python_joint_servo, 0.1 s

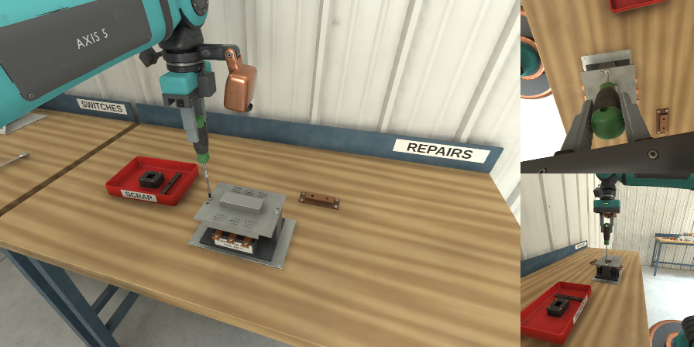R joints 0 -8 92 0 97 83, 560 -5 266, 0 0 -100, 99 12 0, 31. Base. Camera 146 -290 515, 76 28 -59, 34 -94 -2
arm.servo_j([0.008, -0.147, 1.604, -0.002, 1.685, 1.447])
arm.gripper.move(0.031)
base.move(0.000, 0.000, 0.000)

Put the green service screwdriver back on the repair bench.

arm.servo_j([0.012, -0.140, 1.578, 0.000, 1.705, 1.439])
arm.gripper.move(0.000)
